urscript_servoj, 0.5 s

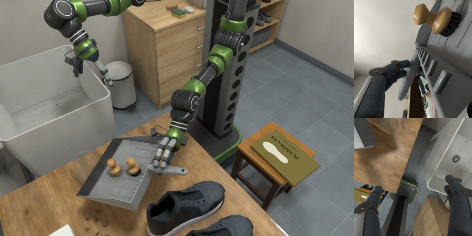R joints -21 44 59 41 -104 94, 640 69 321, 0 0 -100, 46 -89 0, 126, tips 0 -75 146, 12 74 147, -12 74 147. L joints 22 3 86 -14 -40 18, 633 498 252, 83 56 -1, -2 0 -100, 17, tips 0 17 143, 12 -14 144, -12 -20 146. Torso joints 766. Camera 840 868 918, -40 -55 -73, -81 59 0
servoj([-0.3667, 0.7671, 1.0334, 0.7174, -1.8121, 1.6322]) # right
rq_move(0) # right
set_thumb([0.000, -0.075, 0.146]) # right
set_index([0.012, 0.074, 0.147]) # right
set_middle([-0.012, 0.074, 0.147]) # right
servoj([0.3923, 0.0439, 1.4952, -0.2449, -0.6993, 0.3082]) # left
rq_move(221) # left
set_thumb([0.000, 0.017, 0.143]) # left
set_index([0.012, -0.014, 0.144]) # left
set_middle([-0.012, -0.020, 0.146]) # left
set_torso([0.766])

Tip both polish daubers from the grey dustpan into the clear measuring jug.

servoj([0.2876, 0.0502, 1.6239, -0.4808, -0.9094, 0.3379]) # left
rq_move(250) # left
set_thumb([0.000, -0.005, 0.133]) # left
set_index([0.012, 0.001, 0.138]) # left
set_middle([-0.012, 0.003, 0.136]) # left
